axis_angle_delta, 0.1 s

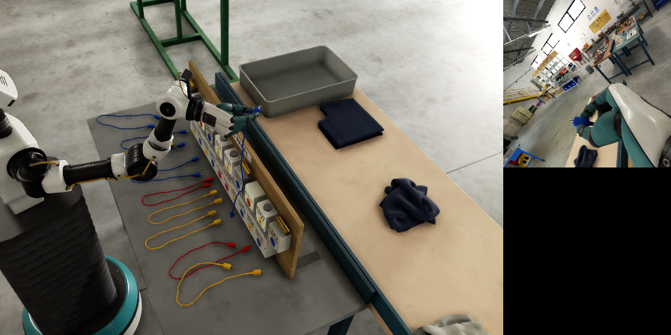R 522 -631 693, 95 -27 -17, -27 -96 0, 3, tips 16 33 124, 19 57 126, 7 45 62, -10 43 56, -22 42 51. Base. Camera -146 -1349 1506, 47 50 -72, 75 -66 4

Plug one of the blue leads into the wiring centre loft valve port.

position: 0.0 0.1 0.1; rotation: -0.95 0.08 -0.31 0.1; gripper: 0.0; thumb: 0.5 2.2 -0.9; index: 0.1 -2.2 -1.0; middle: 0.0 0.0 0.0; ring: 0.0 -0.1 0.0; little: 0.1 0.0 0.0
base: -0.1 -0.6 0.0
